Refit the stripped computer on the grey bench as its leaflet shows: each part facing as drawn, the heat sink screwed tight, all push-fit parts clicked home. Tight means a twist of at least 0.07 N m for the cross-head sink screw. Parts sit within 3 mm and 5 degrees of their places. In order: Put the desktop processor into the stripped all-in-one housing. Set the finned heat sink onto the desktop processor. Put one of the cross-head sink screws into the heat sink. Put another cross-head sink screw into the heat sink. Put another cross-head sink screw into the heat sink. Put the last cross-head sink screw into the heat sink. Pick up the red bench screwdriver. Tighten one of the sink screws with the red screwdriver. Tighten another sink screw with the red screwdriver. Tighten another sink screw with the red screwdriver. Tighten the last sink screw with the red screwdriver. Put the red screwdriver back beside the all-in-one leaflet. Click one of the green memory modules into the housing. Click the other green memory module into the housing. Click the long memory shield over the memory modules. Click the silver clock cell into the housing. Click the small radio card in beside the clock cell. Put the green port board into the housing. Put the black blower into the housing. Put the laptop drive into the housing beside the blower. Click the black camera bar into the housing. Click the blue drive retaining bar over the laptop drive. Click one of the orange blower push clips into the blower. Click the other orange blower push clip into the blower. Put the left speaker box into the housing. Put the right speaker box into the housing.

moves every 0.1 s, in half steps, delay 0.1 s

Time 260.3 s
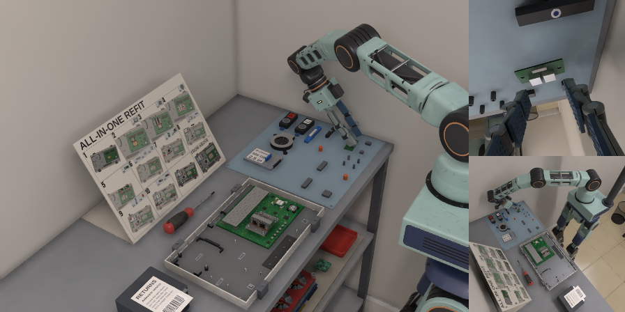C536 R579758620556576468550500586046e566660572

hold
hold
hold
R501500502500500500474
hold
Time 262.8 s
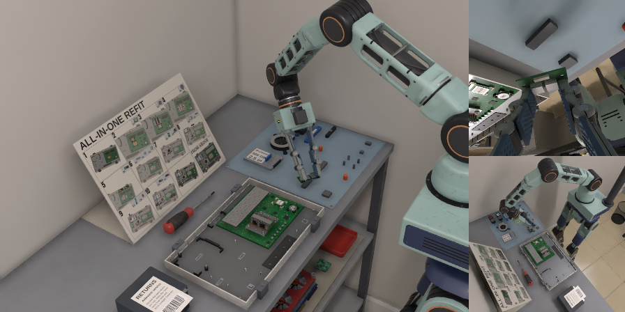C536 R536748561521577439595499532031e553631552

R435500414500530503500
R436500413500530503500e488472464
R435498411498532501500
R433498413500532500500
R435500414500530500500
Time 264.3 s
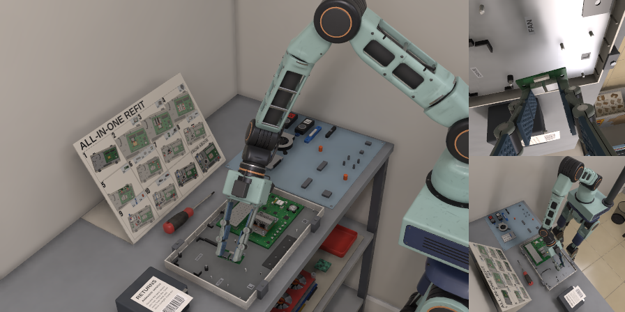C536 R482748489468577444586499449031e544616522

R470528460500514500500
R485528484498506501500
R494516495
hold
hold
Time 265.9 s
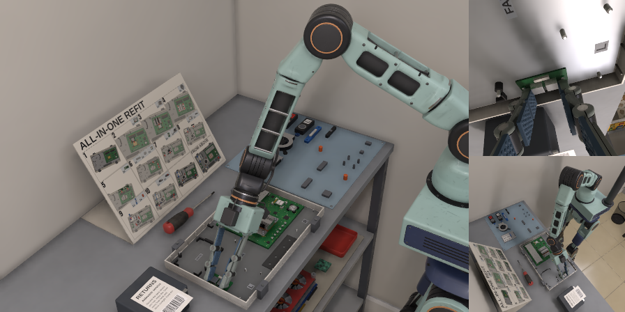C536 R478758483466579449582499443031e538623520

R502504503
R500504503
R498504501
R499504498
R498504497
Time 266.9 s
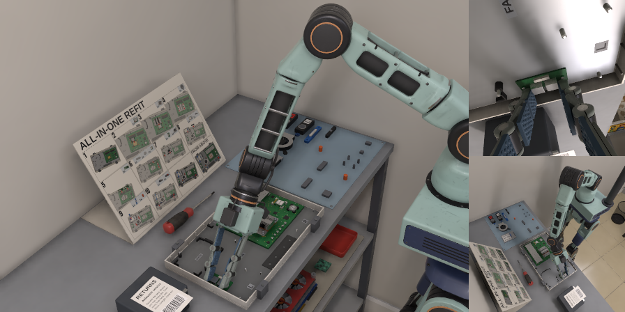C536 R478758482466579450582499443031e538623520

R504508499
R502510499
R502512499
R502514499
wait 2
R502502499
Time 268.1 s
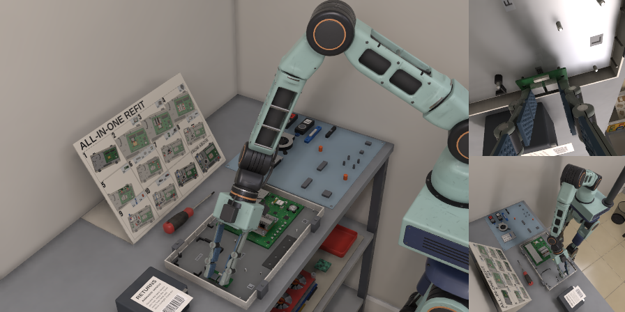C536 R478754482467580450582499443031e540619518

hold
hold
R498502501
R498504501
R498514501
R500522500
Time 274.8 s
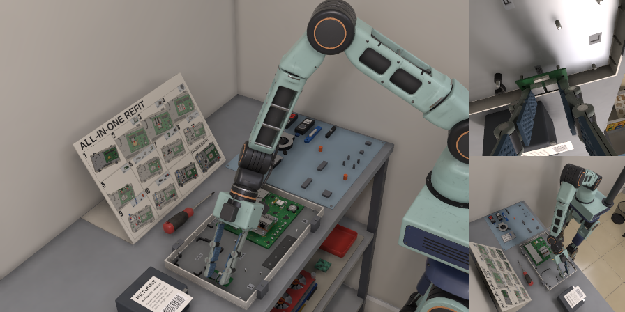C536 R478754482467580449582498443031e540620519

hold
hold
R500506500
R500516500
R500520500
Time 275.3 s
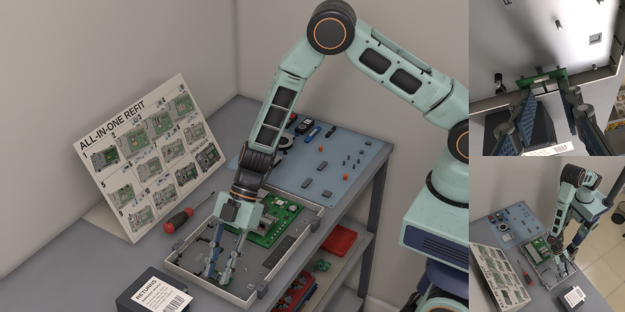C536 R478756482467579449582498443031e539621519

R500520500
R502518499
R502516499
hold
hold
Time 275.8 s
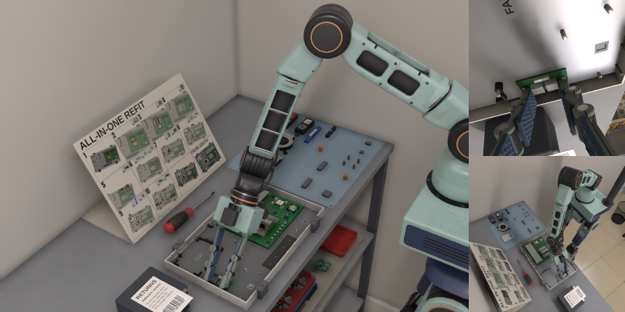C536 R478758483466579449582499443031e538624521

R504510502
R504504505e497498490
R502504506
R498504504
R496504501
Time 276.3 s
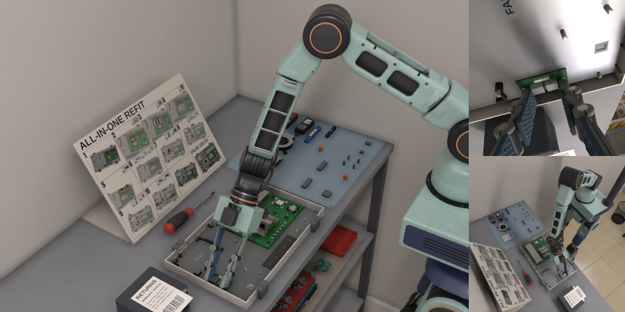C536 R478758483466579449582498443031e538623520

R494506499
R496506495
R500506493
R502506493
R505506494
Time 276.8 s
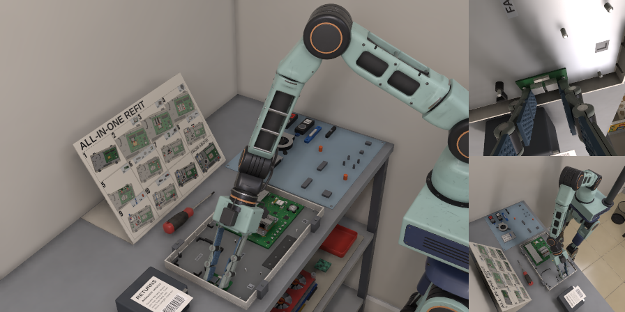C536 R478758483466579449582499443031e538623520

R508506497
R509506498
R504508499
R502510499
R500512500
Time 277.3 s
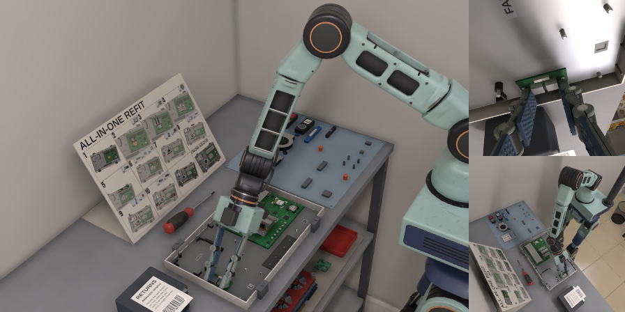C536 R478758483466579449582499443031e538623520

R502514499
R502516499
hold
hold
R501508502498498501500
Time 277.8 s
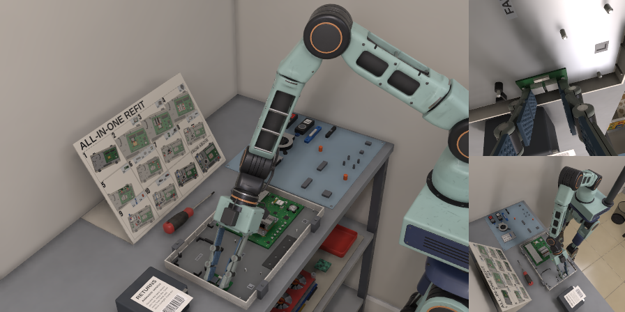C536 R478758483466579449582499443031e538623521

R501504502495498504500
R501502502495500504500
hold
hold
R500502500503498500510
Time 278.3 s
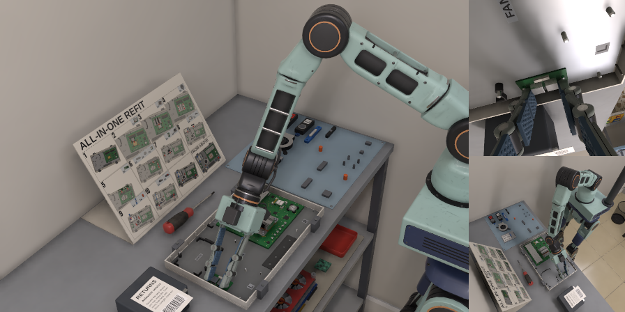C536 R478758483464576446582499443031e539625524

hold
R498500501500500500500
hold
R500498500
R500486500
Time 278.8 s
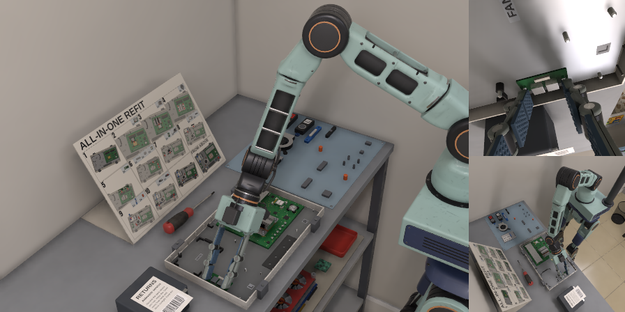C536 R478758483464576446583499444042e539624524

R500472500
R500466500
R499468498
R499482498
R500494500
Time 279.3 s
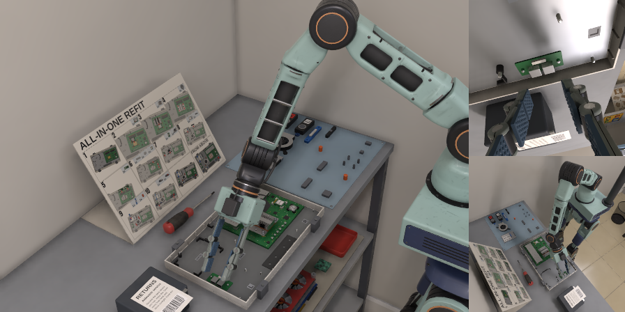C536 R478751483464576446583499444042e542618521

hold
hold
R507486522503500498540
R515474549508500494540
R525480576510500493540
R532494591511500492531
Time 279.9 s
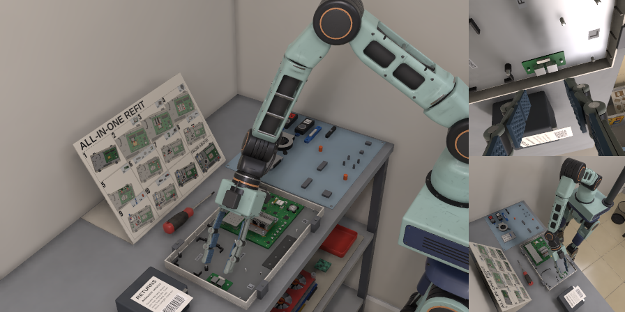C536 R480747490466579449583499444060e545614521

R533500603511500492500
R533500603512500493500
R532502601512500493500
R533502603513500490500
R533502603513500490500
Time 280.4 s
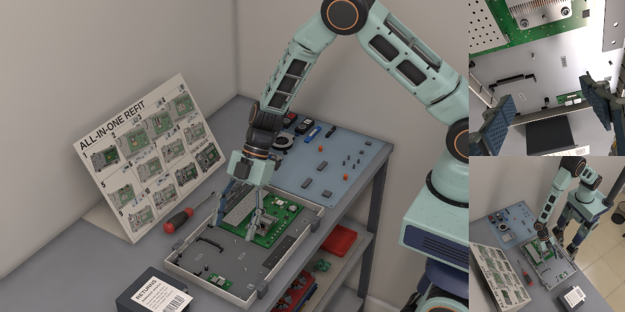C536 R490747518472586458582500443085e549611525

R534502600513500490500
R532500601513500490500e499506508
R532500601512500493500e497510510
R532502601512500493500e499512516
R533502603514500492500
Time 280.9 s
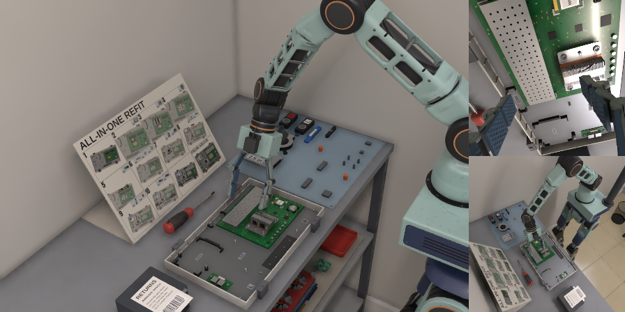C536 R499747546479592468582500443085e549614529

R534500600513500490500
R535500602513500490500
R534500600512500493500
R532502601512500493500
R532500601513500490500
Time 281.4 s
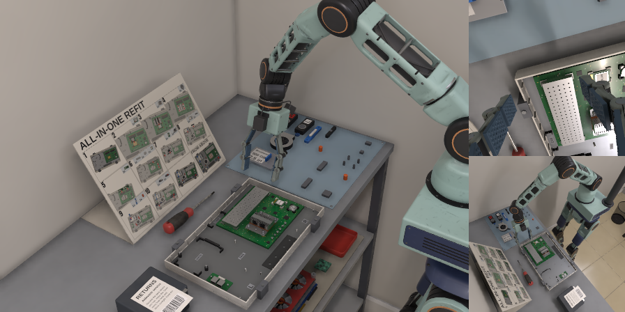C536 R508747574486597479582500443085e549619536

R534500600513500490500
R534500600512500493500
R533502603512500493500
R532502601514500492500
R532500601514500492500
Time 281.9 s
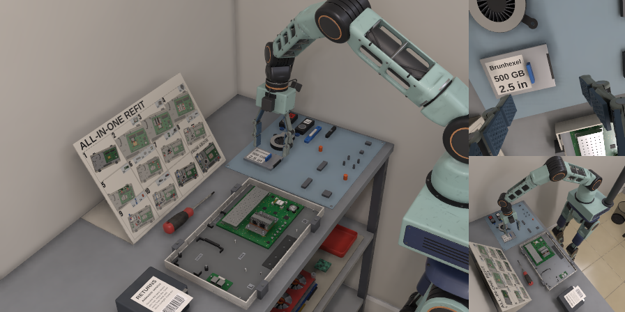C536 R517747602494599490583499444085e549628545

R531502597512500493500
R531508590512500493500
R520520563509500496500
R511528534
R504522515
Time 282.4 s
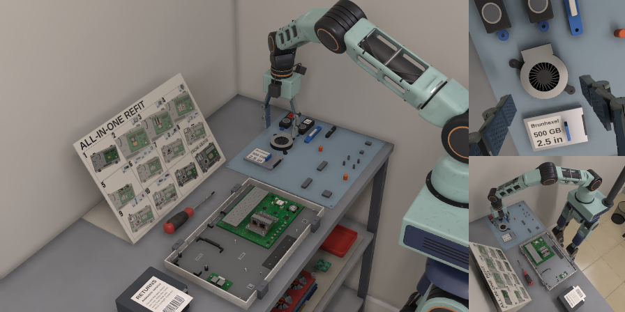C536 R524750624500600499583499444085e551638554

R500508503503500500500
hold
hold
R500518497
R502538496500502500500
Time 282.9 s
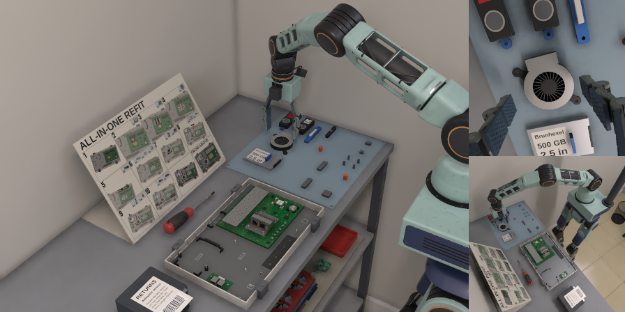C536 R524752625500600500582500443085e550639554

R502542496
R502532499
R500516500
hold
hold
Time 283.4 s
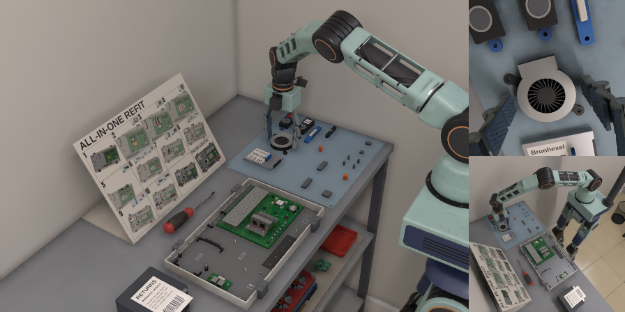C536 R525760624500600500582500443085e550643555

hold
R500500500500500500475
hold
hold
hold
hold
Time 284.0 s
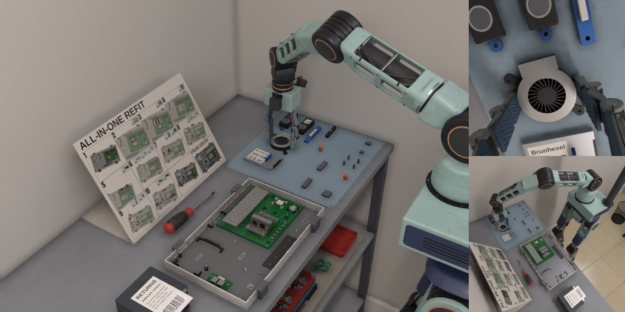C536 R525760624500600500582500443071e550643555

hold
R499484498
R500454497e499470486
R494438479e494452469
R486446445e486442453
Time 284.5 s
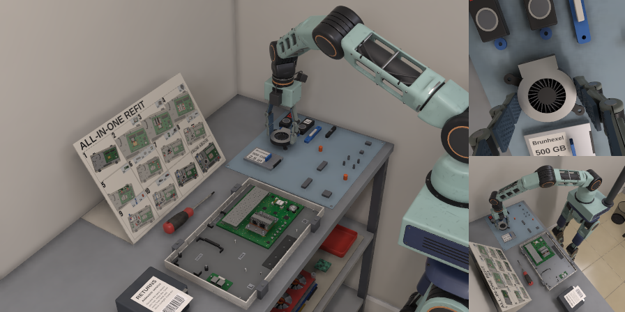C536 R524752623499600500582501443071e550637552

R477466420
R473484405
R475498401
R472500398
R472500401
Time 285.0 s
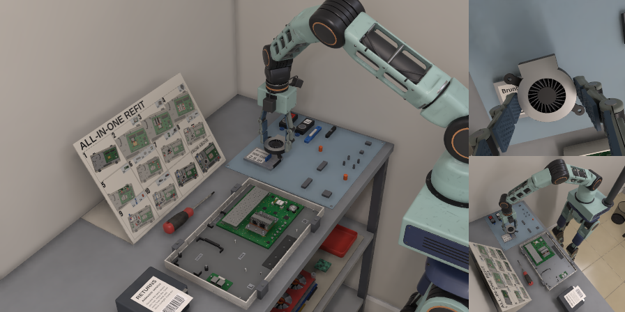C536 R517748597499600500582501443071e545623535

R471500399
R471500399
R472498401
R472500401
R474500399
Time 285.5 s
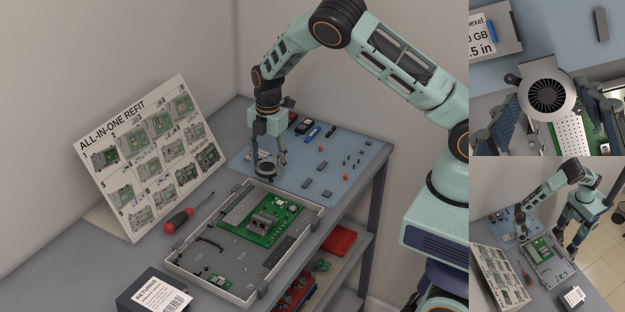C536 R510748570500600500582500443071e542616517

R472500401
R473500402
R472500401497498500500
R472500398
R474500399e498498431
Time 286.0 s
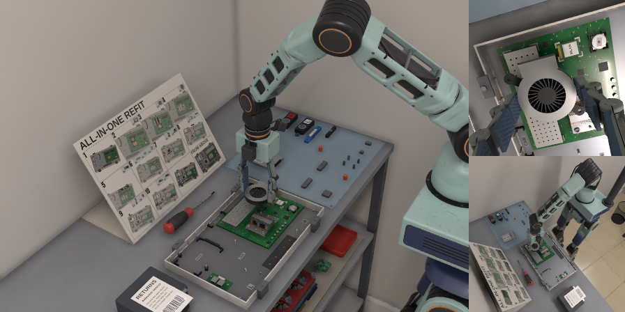C536 R502748542500600499583499444071e542612501

R472498401e501500429
R472500401e504500436
R471500399e504500439
R473502402e504502442
R474506407e503508448
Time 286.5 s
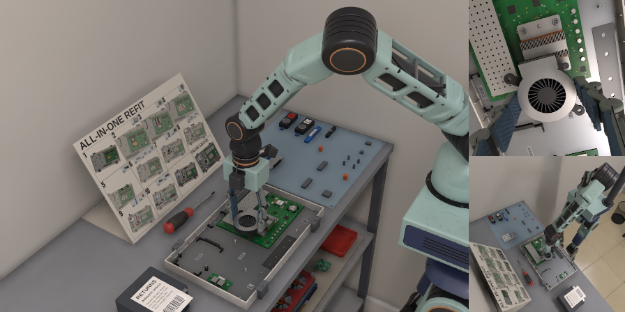C536 R495748515500600499583499444071e542612482

R480516427
R489530456
R497528482
R499514496
hold
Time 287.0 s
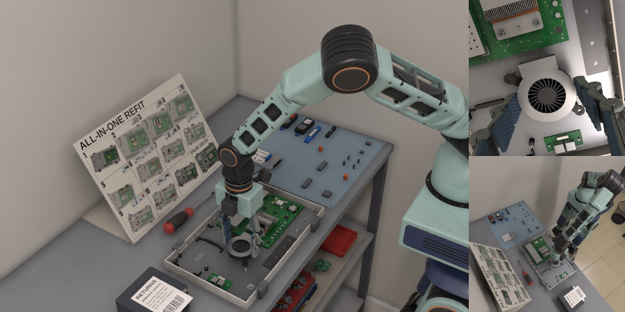C536 R492753504500600499583499444071e541616477

hold
R501502502
R501504502502502499500
R500514500
R500520500
R501524502
